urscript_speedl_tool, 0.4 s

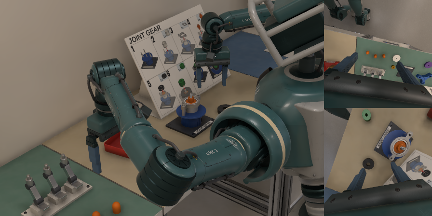R 133 831 1601, 0 100 0, -100 0 -9, 72. L -135 712 1027, 0 100 0, -65 0 -76, 110. Base. Camera 964, -2 50 87, 100 4 0

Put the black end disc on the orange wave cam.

speedl(in_tool([-0.056, -0.117, 0.167, 0.00, 0.00, 0.00]), a=5) # right
rq_move(89) # right
speedl(in_tool([0.000, 0.000, 0.000, 0.00, 0.00, 0.00]), a=5) # left
rq_move(0) # left
set_base([0.000, 0.000, 0.000])
